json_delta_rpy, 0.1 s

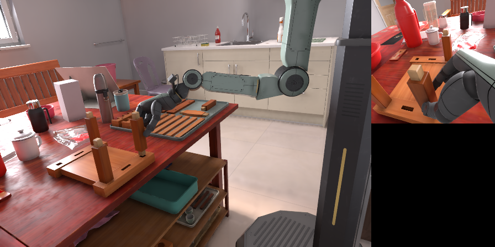R 452 415 128, -14 71 -69, 98 19 -1, 16, tips 19 30 148, 21 76 149, 8 54 76, -14 51 68. Base. Camera -255 902 469, 66 -66 -36, -73 -68 -9

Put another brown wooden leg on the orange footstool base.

{"arm": {"position": {"x": 0.1, "y": -0.2, "z": -2.0}, "grip": 0.00}}
